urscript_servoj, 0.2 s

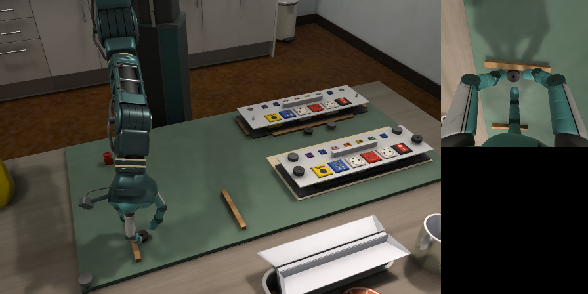R joints -23 10 66 -18 -38 -152, 462 140 796, 0 0 -100, -100 -9 0, 35, tips 0 -26 152, 22 13 152, -22 13 153. Torso joints 821. Base. Camera 1004 403 1457, -79 -12 -61, -15 99 -1
servoj([-0.4038, 0.1729, 1.1493, -0.3173, -0.6704, -2.6468])
rq_move(195)
set_thumb([0.000, -0.026, 0.152])
set_index([0.022, 0.013, 0.152])
set_middle([-0.022, 0.013, 0.153])
set_torso([0.821])
set_base([0.000, 0.000, 0.0000])

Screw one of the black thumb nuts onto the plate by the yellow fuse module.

servoj([-0.4565, 0.1966, 1.0929, -0.4644, -0.6985, -2.4169])
rq_move(189)
set_thumb([0.000, -0.028, 0.152])
set_index([0.023, 0.013, 0.152])
set_middle([-0.023, 0.013, 0.153])
set_base([0.000, 0.000, 0.0001])
